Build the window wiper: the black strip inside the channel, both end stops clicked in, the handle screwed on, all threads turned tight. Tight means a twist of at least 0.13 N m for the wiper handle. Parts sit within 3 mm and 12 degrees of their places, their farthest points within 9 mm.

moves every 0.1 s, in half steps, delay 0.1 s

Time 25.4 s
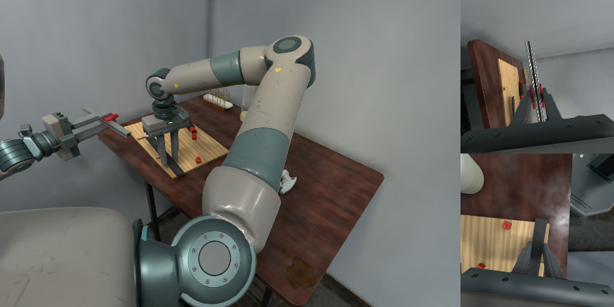C537 R461639412500600500421500438029e538546387 L413610428560500580500400500027e310634322

R500452498500542500500
R500466500500552500500
R502484498500576500500e489478493
R502492500500604500500e485472492
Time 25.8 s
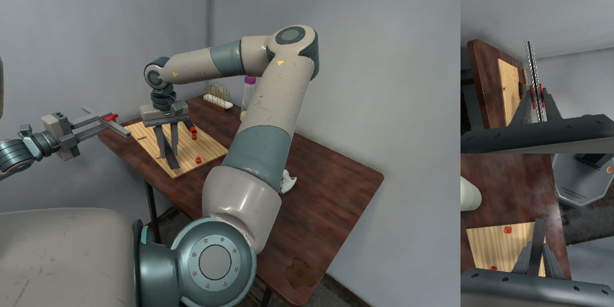C537 R461632412500600500409500459029e538540384 L413610428560500580500400500027e310634322

R500496498500624500500e481466490
R500496498500634500500
R500496498500636500500
R500498498500638500500e477466488
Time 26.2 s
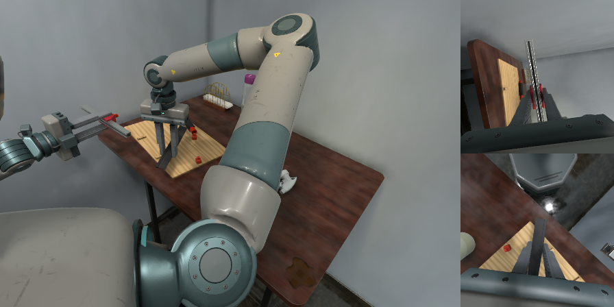C537 R461631412500600500403500525029e536535382 L413610428560500580500400500027e310634322

R500498498500638500500
R500498498500638500500e470458485
R500496498500638500500
R500496498502634500500
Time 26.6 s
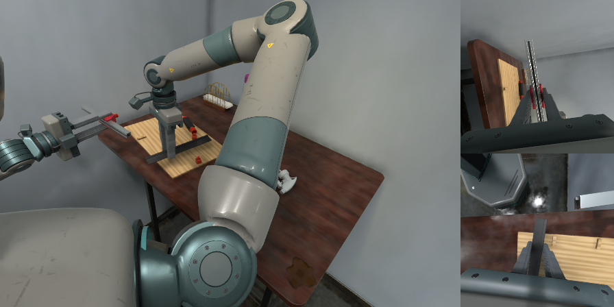C537 R461631412500600500448500586029e532529380 L413610428560500580500400500027e310635322

R500496496500612500500e481478492
R499494494500584500500e496496498
R499490488500564502500e510510503
R496482478498554502500e521516504
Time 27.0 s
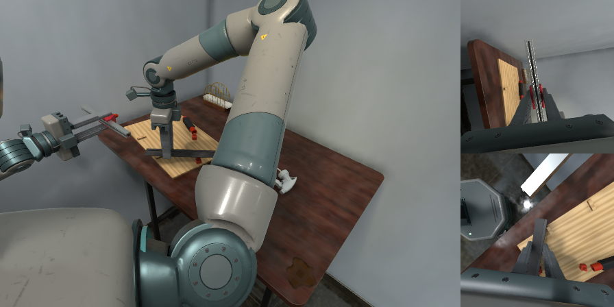C537 R461631412500600500506500600029e529524378 L413610428560500580500400500027e310634322

R492470459496550504500e530516501
R486456439495550507500e540518498
R479440418493548509500e552522495
R476428402491548509500e549514489
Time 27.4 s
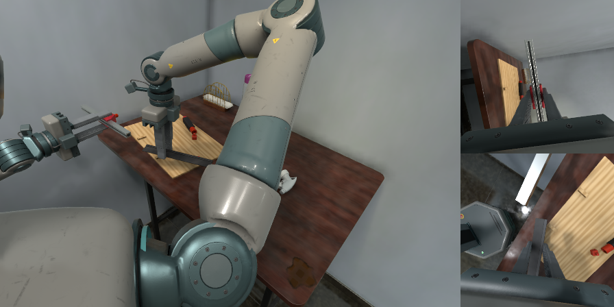C537 R459626405497600499534502594029e534526378 L413610428560500580500400500027e310634322

R472426404489542509500
R469430417489536509500
R464446447493526507500
R463462478494516505500
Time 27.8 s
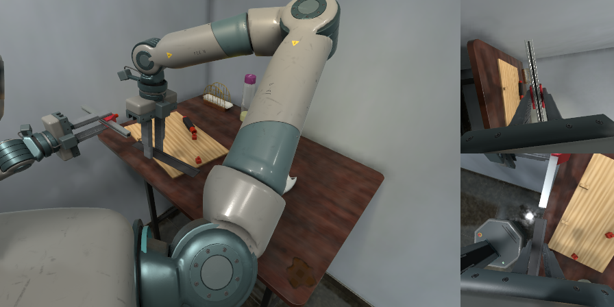C537 R454615391491599495555509583029e540526375 L413610428560500580500400500027e310634322

R468480497
R477488506
R486494505
hold
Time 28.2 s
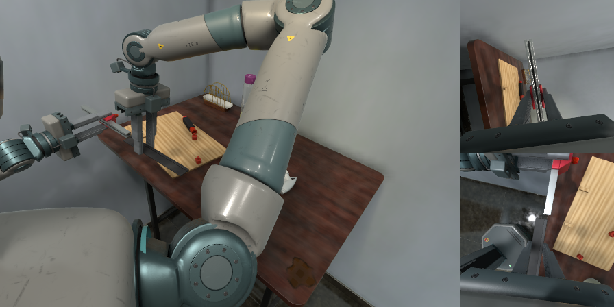C537 R449611390489599494559511580029e537524375 L413610428560500580500400500027e310634322

L502496498
hold
R500498498500502500500
hold
hold
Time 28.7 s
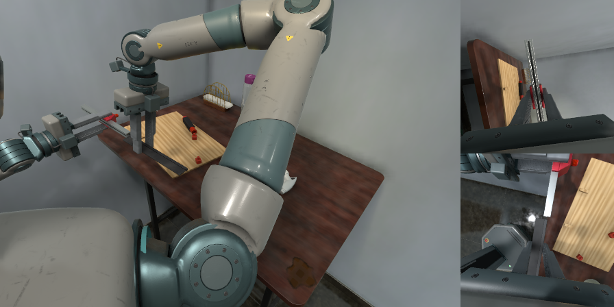C537 R449611390489599494559512580029e537524375 L413610428560500580500400500027e310634322

hold
R498502500
R496502502
R494504505
R492502505
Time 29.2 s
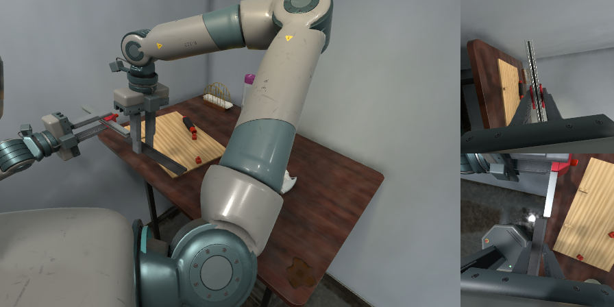C537 R449611390489599494559512580029e536524375 L413610428560500580500400500027e310634322

R494500503
R494496501
R496494500
R498492500
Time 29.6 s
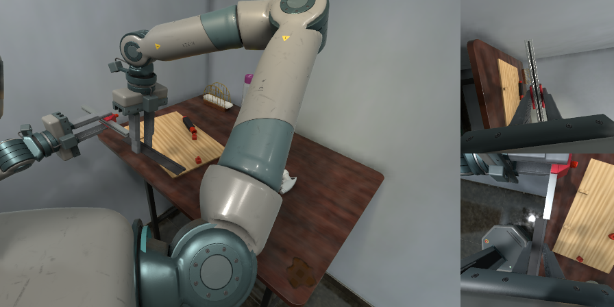C537 R448612391489599494559512580029e535524376 L413610428560500580500400500027e310634322

R498490500
R500490500
R500490500
hold
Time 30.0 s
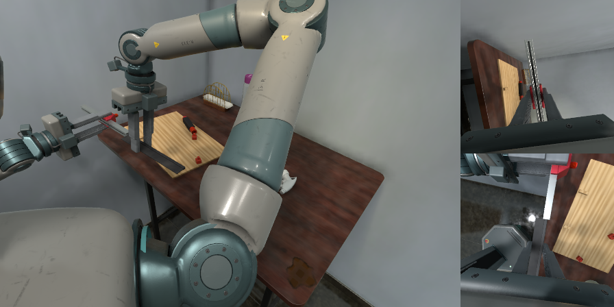C537 R447611391489599493559512580029e535524376 L413610428560500580499400500027e310634322

R502498500500502500500
R502500500
R500504500 L500498498500500502500
R500506500
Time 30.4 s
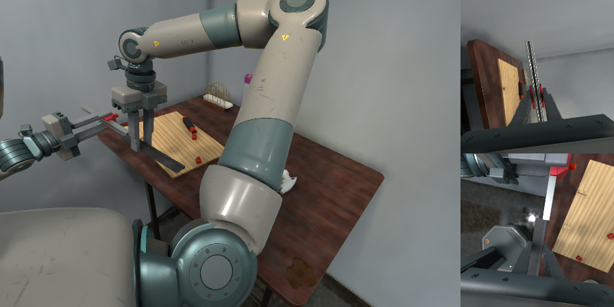C537 R447611392489599494560512579029e535524376 L413610428560500580499400500027e311635322

R500506500
R500504500
R496500500
R492496501
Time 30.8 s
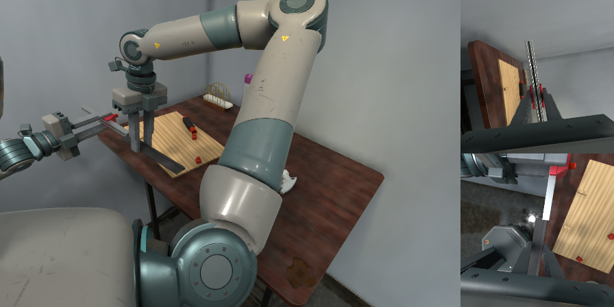C537 R447612392489599494560512579029e535524376 L413610428560500580501400500027e310634322

R490496503
R492496503
hold
R498498500
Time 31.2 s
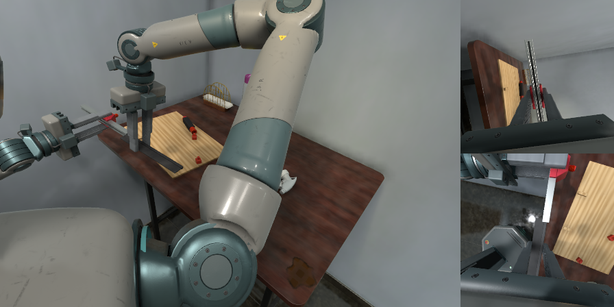C537 R446611393489599494560512579029e534524376 L413610428560500580500400500027e310634322

hold
hold
R492498503
R485498510
R472498519e463500512 L502498498
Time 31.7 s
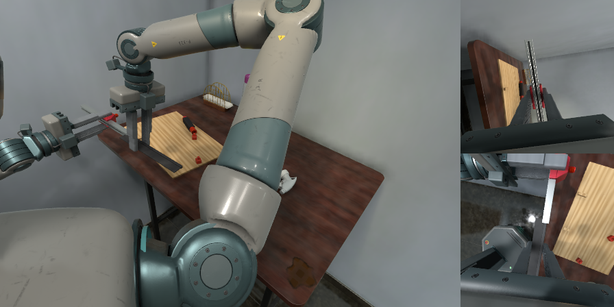C537 R445611393489599494560512579029e533524377 L413610428560500580500400500027e310634322

R463498526
R463498526
R468500521502500500514
hold
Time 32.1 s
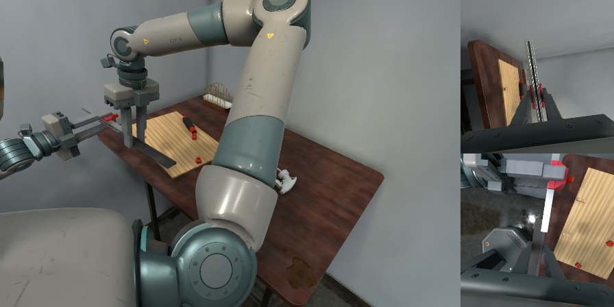C537 R440611397490599493560512579029e527524378 L413610428560500580500400500027e310634322

R490498505
hold
R502496500
R508488495
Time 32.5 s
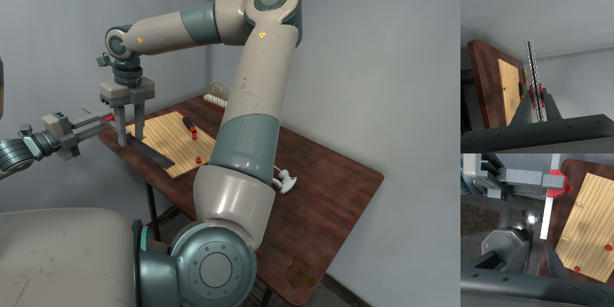C537 R438611398490599494560511579043e524524379 L413610428560500580500400500027e310634323

R515476488
R533468472
R554466456
R574476438502498496500
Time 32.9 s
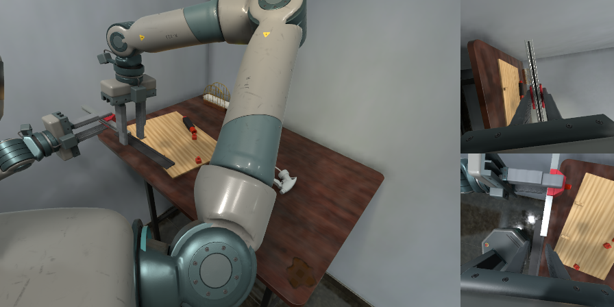C537 R440609397489599494560511579043e527523378 L413610428560500580500400500027e310634323

R589486426503498494500e574480454
R594496420505500489500
R598500415507500489460
R598504415507500487460
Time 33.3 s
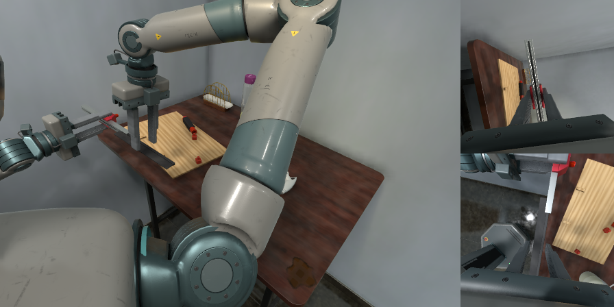C537 R453606387492600496560508580043e539520370 L414610428560500580500400500027e310634322

R596504416507500487460
R581504427505500489500e556492456
R564502443503500492500
R540500464501500494500
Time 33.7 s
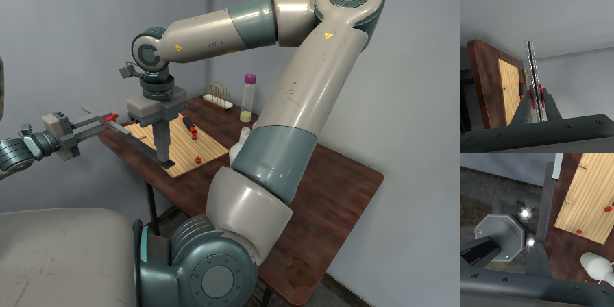C537 R468607374498600501560501580000e551518362 L414610428560500580500400500027e310634322

hold
hold
hold
hold
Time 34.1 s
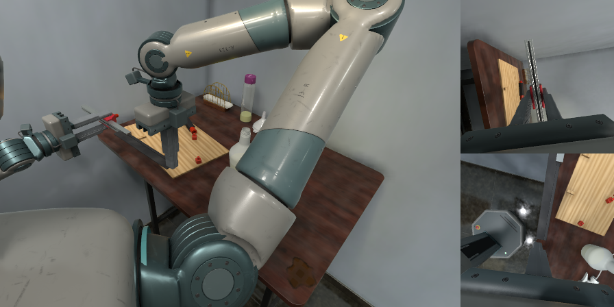C537 R473607369500600501560499580000e554517359 L414610428560500580500400500027e310634322

R507504493
R511512489500498500500
R509528491
R500540498498498500500
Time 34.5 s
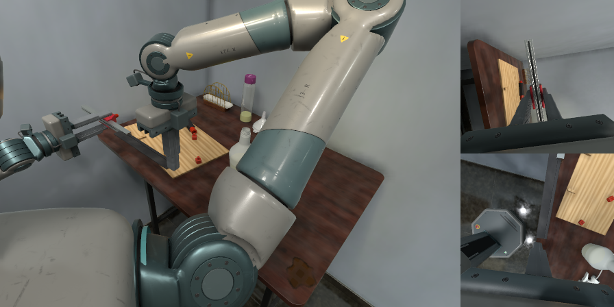C537 R474608369501600501560499580000e555518359 L414610428560500580500400500027e310634322

R479538514
R459526530
R436512545e430492542
R419504557e414488543
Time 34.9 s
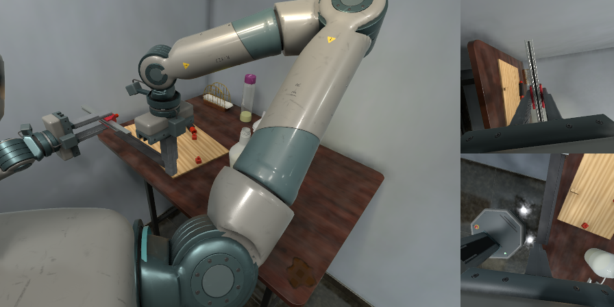C537 R471614371501600500559500580000e552520363 L413610429560500580501400500027e310634322

R408498566
R401496573
R399496573
R399496573
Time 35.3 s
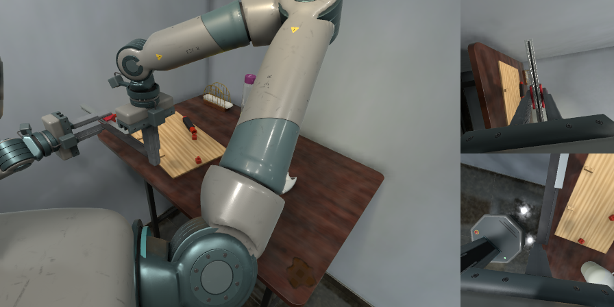C537 R457614381502600499560500580000e537518370 L413610429560500580502400499027e310634322

R399496573
R401496571e403512536
R410496566e411512529
R423498556
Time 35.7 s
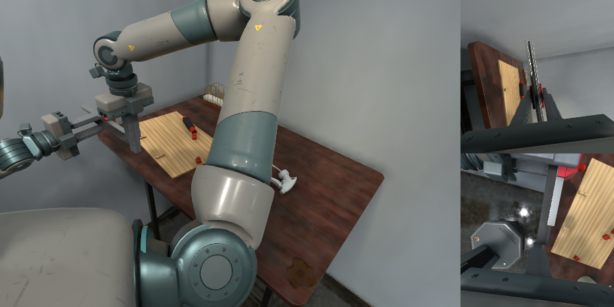C537 R441614393502600499560500580000e522520377 L413610429560500580501400500027e310633322

R442496540
R461498526
R477496514
hold
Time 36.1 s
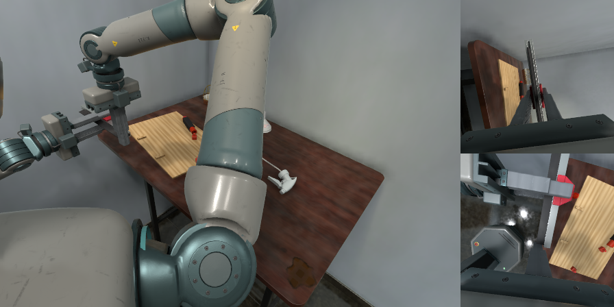C537 R432614400501600500559500580000e511521380 L413610428560500580500400500027e310634322

hold
R500498500
hold
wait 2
Le512520497
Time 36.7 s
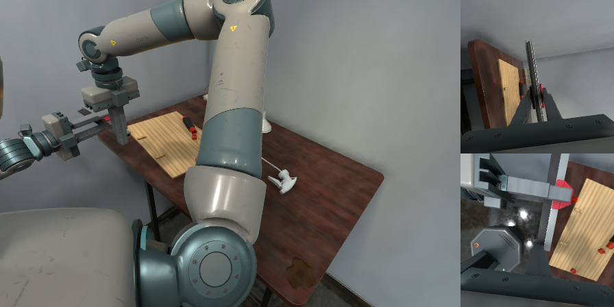C537 R431613400501600500559500580000e510522380 L413610428560500580500400500027e310634322

Le521536494
Le529548493
R504496498 Le531548493
R513490491
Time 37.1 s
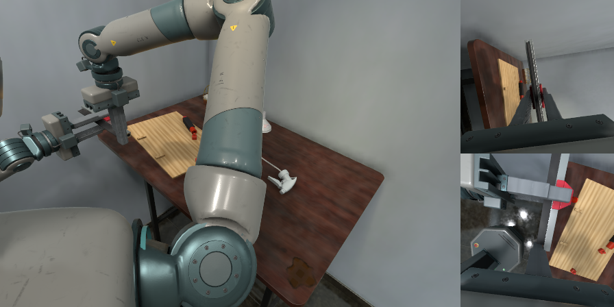C537 R431613400501600500559500580000e510521380 L413610428560500580500400500027e313638322

R528482483500502500500 L504494500500500498500
R550476481502504500500 L512488503495504494500
R571476487502506500500 L525478507491508487500
R589486507500510500500 L543466512484512480500
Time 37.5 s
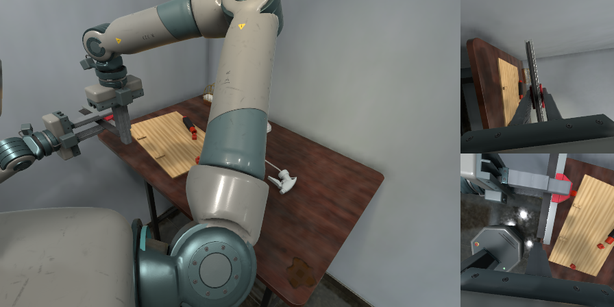C537 R436611398501600501561499580000e514520379 L414609429561500579498400502027e316642322

R599500526500514500500e583514489 L556456518479516474500
R603510541498516500500e582522491 L567450521475520470500
R604514547500516500500 L569448523471522469500
R604516549500516500500e584546499 L571450521469524469500
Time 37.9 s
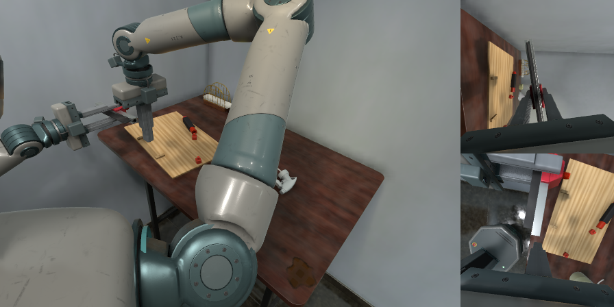C537 R452611402500600500566500575000e528521376 L423603432568500573484402514027e319638329

R604518551500516500500e585556503 L571450521469524469500
R604518551500516498500e581556502 L569454521467522469500
R604518551500518498500e574552496 L569458523467522471500
R602518552502518498500e574562496 L569462521465522472500
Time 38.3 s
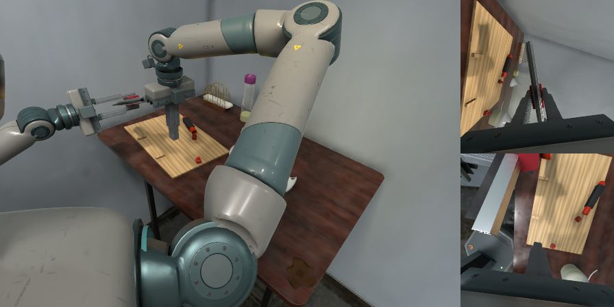C537 R469614411500600500573500569000e542528375 L435596436577500563471411535027e323628339

R602518552502518500500 L569466521465522473500e544456554
R602516552500516500500 L567472521463522476500e558474550
R604516551500516500500 L569478521463524476500e567488547
R602516552500516498500e553552490 L568480519461524476500e577500544
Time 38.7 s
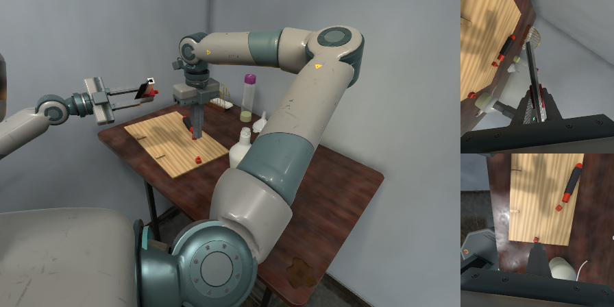C537 R485617420500600500579500561000e555537374 L446591440585500553465425556027e330621348

R602518550502518498500e552558493 L568486519461522478500
R602516550502518498500 L568490519460522480500
R604516549502518498500 L566496519460522480500
R602516552500516500500 L566500519460522482500
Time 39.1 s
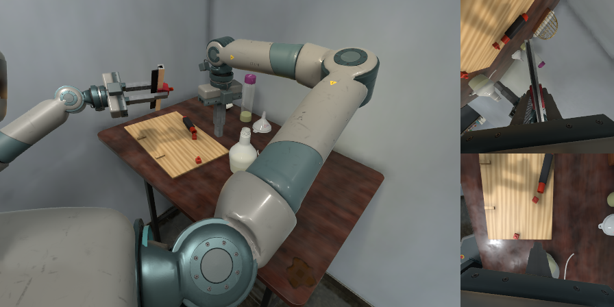C537 R502620429500600500585500553000e564546372 L457589444591500541466444575027e342620355

R602516550500516500500 L566506519460522482500
R602516552500516500500 L566508519458522484500
R602516552502518498500e515522494 L566512519458522486500
R602516552502518498500e514530499 L564514519457522488500
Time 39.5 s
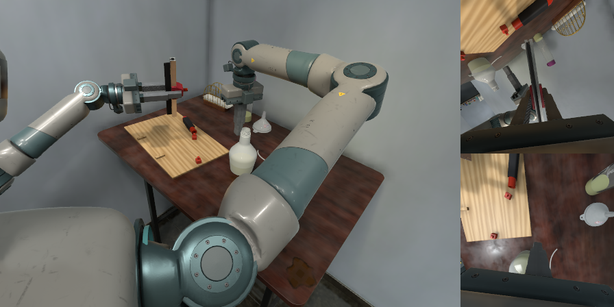C537 R519623437500600499589501545000e570551369 L468591447596500529472466590027e357621361

R600516550502516498500e512538503 L564518519459520490500
R593514547502516498500e507534507 L560520518461520492500
R583514540500514500500 L554526514465518494500
R559508528 L537532510473512495500
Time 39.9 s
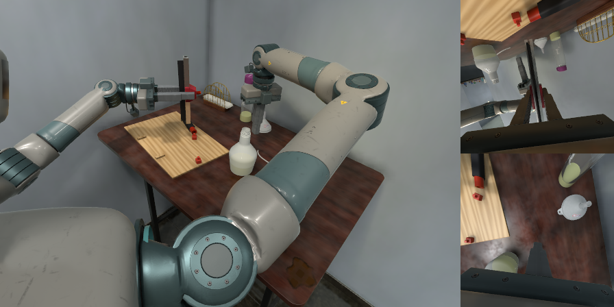C537 R535626446500600500593500537000e572556369 L479594451598500517483490598027e372616365

R538502518502506500500 L523536504483508496500
L510534501
R506498501502502498500 L504526498
R502498498 L502514498498500500500
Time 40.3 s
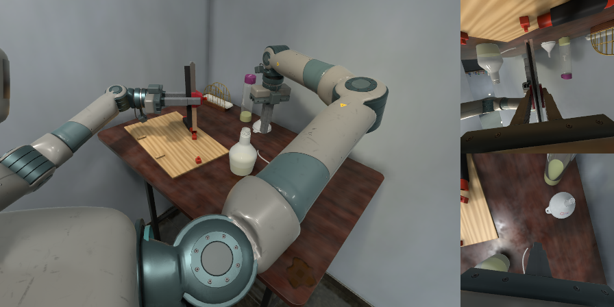C537 R541627449500600500594500533000e573558369 L483600452599499513487500599027e382615366

hold
hold
L498496496
hold
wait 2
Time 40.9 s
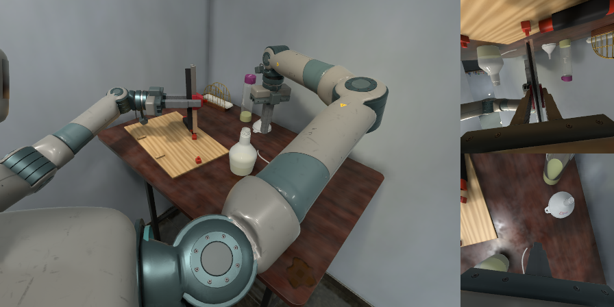C537 R542627449500600500594500533000e573558369 L483602452599499513487501599027e382615366

hold
hold
R498496498 L498496496
L495496494
hold
R498496496
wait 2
